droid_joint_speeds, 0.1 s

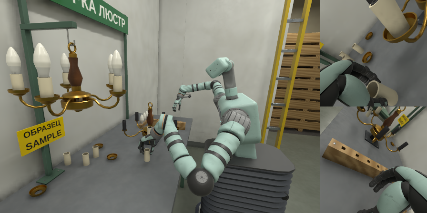R joints 75 110 -72 97 161 -70 -50, 462 -439 121, 0 0 -100, 50 87 0, 46, tips 13 10 105, 20 68 105, 5 68 106. L joints 37 57 -9 129 84 -116 82, 498 268 73, 0 0 -100, -100 2 0, 24, tips 13 -20 104, 20 -56 105, 5 -56 105. Torso joints 155. Base. Camera 246 972 498, 25 -94 -24, -96 -26 2

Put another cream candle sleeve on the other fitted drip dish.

[0.00, 0.00, 0.00, 0.00, 0.00, 0.00, 0.00, 0.43, 0.000, 0.000, 0.000, 0.000, 0.000, 0.000, 0.000, 0.000, 0.000, 0.31, 0.26, -0.10, 0.18, 0.47, -0.26, 0.49, 0.89, 0.000, 0.000, 0.000, 0.000, 0.000, 0.000, 0.000, 0.000, 0.000, 0.000, 0.000, 0.000, 0.00]
